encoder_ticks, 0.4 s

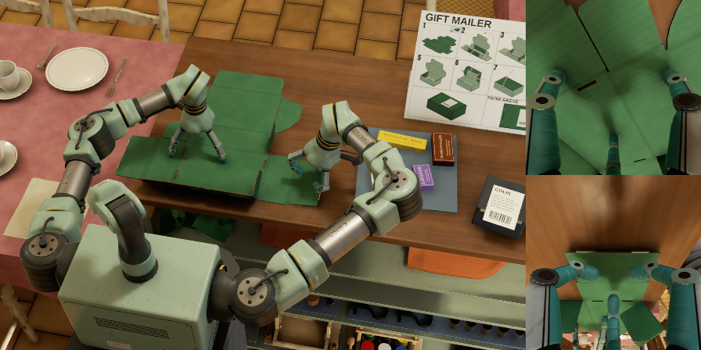R joints 105 47 -112 91 -92 83 44, 526 -251 38, 0 24 -97, -87 49 12, 47, tips 0 -31 133, 28 16 133, -27 16 132. L joints 83 12 -77 65 -142 121 13, 592 65 14, -1 0 -100, 100 4 -1, 142, tips 0 82 146, 70 -42 147, -71 -41 147. Torso joints 291. Base. Camera -640 -411 1555, 60 15 -79, 21 -98 -3
3243,2584,771,3083,998,2995,2548,47,0,-31,133,28,16,133,-27,16,132,2996,2184,1167,2789,436,3421,2195,142,0,82,146,70,-42,147,-71,-41,147,291,0,0,2048

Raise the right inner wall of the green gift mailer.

3212,2607,762,3055,996,2978,2500,46,0,-31,133,27,15,132,-27,16,132,2976,2165,1146,2760,424,3410,2194,133,0,78,148,63,-37,150,-66,-27,150,290,0,0,2048
